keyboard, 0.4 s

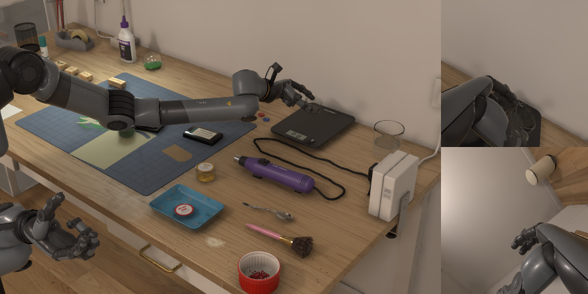R -280 675 849, 60 -78 -20, 58 59 -56, 70, tips 17 3 124, 28 90 125, 6 90 124, -13 40 67. L 222 854 1577, 82 55 -14, -11 -9 -99, 26, tips 17 -19 124, 26 -77 125, 6 -45 64, -14 -43 57. Camera 1710, -2 53 85, 100 3 0

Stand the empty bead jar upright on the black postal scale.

R> x1 L> d14 f37 w18 k1 q2 x15
